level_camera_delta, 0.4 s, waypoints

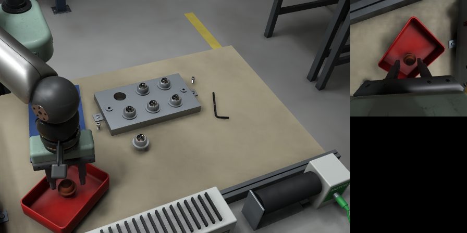R -152 705 489, 0 100 0, -97 0 -26, 46. Camera 751, 7 71 70, 100 -9 0

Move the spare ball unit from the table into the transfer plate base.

R547476546
